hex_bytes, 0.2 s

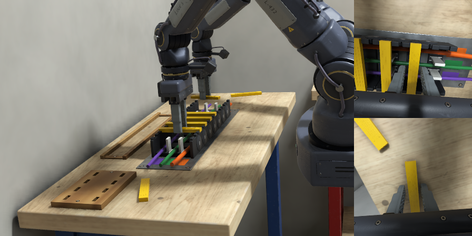R 64 408 1870, 0 100 0, -49 0 -87, 29. L -22 359 1313, 0 100 0, -31 0 -95, 29. Base. Camera 421, -2 25 97, 100 8 0

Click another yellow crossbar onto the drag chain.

800800800800800800FFF800800800800800800BCC800800800
